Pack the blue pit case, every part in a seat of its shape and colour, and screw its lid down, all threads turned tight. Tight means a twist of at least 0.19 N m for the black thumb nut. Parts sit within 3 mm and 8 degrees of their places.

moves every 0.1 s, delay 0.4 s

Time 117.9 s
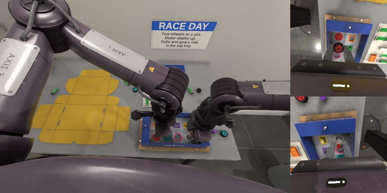C557 R552647295500600500498500400022e615545278 L515635295500600500502500600030e451537317 E507557

hold
hold
hold
hold
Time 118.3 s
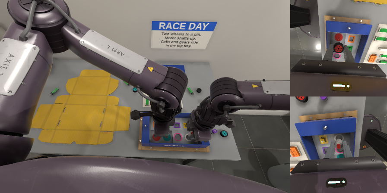C557 R551647295500600500498500400022e615545278 L514635296500600500502500600030e450537317 E507557

hold
hold
hold
hold
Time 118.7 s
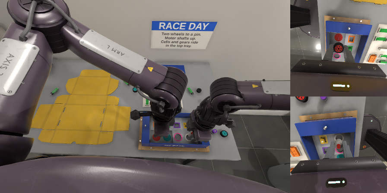C557 R551647295500600500498500400022e615545278 L514635296500600500502500600030e450537317 E507557

hold
hold
hold
hold
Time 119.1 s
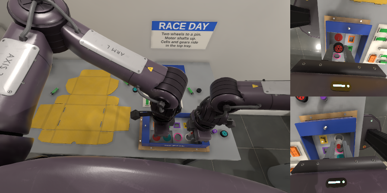C557 R551647295500600500498500400022e615545278 L514635296500600500502500600030e450537317 E507557

hold
hold
hold
hold
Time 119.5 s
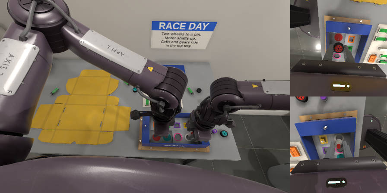C557 R551647295500600500498500400022e615545278 L514635296500600500502500600030e450537317 E507557

hold
hold
hold
hold
